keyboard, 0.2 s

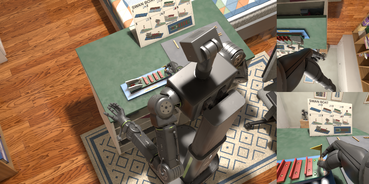R 122 1790 1040, -58 81 5, 9 0 100, 2, tips 13 30 104, 13 50 105, 6 38 53, -9 36 47, -18 35 43. L -213 1629 703, -85 -28 45, -12 -72 -68, 81, tips 13 10 103, 18 -89 104, 3 -90 105, -11 -90 102, -24 -88 86. Base. Camera 1866, -2 90 44, 100 3 0

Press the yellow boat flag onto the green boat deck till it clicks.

R> x2
